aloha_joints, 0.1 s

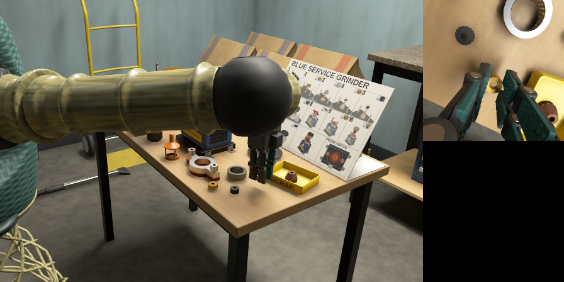R joints 124 67 45 113 -83 -73 -55, 649 -424 56, 0 0 -100, 100 9 0, 20. Torso joints 556. Base. Camera -153 -1059 611, 63 66 -41, 73 -68 2
[2.157, 1.168, 0.780, 1.971, -1.456, -1.266, -0.964, 0.17, 0.556, 0.000, 0.000, 0.000]

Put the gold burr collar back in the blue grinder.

[2.185, 1.112, 0.837, 1.975, -1.396, -1.324, -0.883, 0.14, 0.557, 0.000, 0.000, 0.000]
